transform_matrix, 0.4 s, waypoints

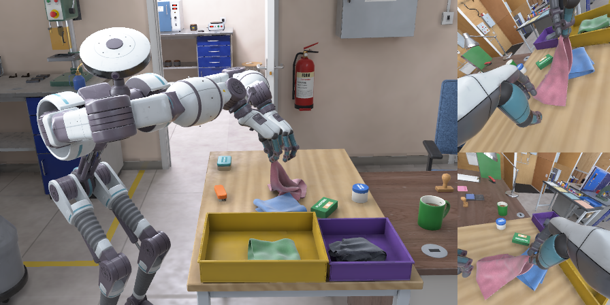R 702 215 188, 3 27 -96, 100 -10 0, 0, tips 20 50 153, 31 64 154, 6 64 154. L 608 388 107, 5 -4 -100, -100 3 -5, 45, tips 21 -25 153, 30 -91 155, 5 -91 154. Base. Camera 1523 -931 757, -62 69 -37, 75 66 -3
right matrix: 0.092 0.995 0.030 0.702 0.957 -0.097 0.273 0.215 0.275 0.004 -0.961 0.188; gripper: 0.000; thumb: 0.020 0.050 0.153; index: 0.031 0.064 0.154; middle: 0.006 0.064 0.154
left matrix: -0.035 -0.998 0.045 0.608 -0.999 0.033 -0.043 0.388 0.041 -0.047 -0.998 0.107; gripper: 0.045; thumb: 0.021 -0.025 0.153; index: 0.030 -0.091 0.155; middle: 0.005 -0.091 0.154
base: 0.000 0.000 0.000

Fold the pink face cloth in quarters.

right matrix: 0.170 0.984 0.060 0.707 0.937 -0.180 0.300 0.207 0.306 0.005 -0.952 0.180; thumb: 0.025 0.079 0.141; index: 0.029 0.046 0.146; middle: 0.007 0.054 0.149
left matrix: 0.131 -0.989 0.064 0.604 -0.991 -0.133 -0.024 0.359 0.033 -0.060 -0.998 0.087
